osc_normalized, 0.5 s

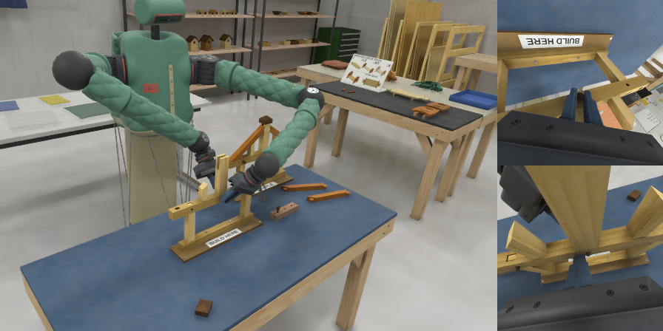R 696 103 921, 65 22 -73, 32 -95 0, 0. L 756 106 921, -33 -58 -75, 28 -82 50, 13. Base. Camera 1867 -348 1651, -81 39 -44, 40 91 8

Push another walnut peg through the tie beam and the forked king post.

[-0.038, -0.009, 0.001, 0.001, 0.001, -0.004, 1.00, 0.033, 0.018, 0.007, -0.004, -0.006, 0.002, 1.00, 0.000, 0.000, 0.000]
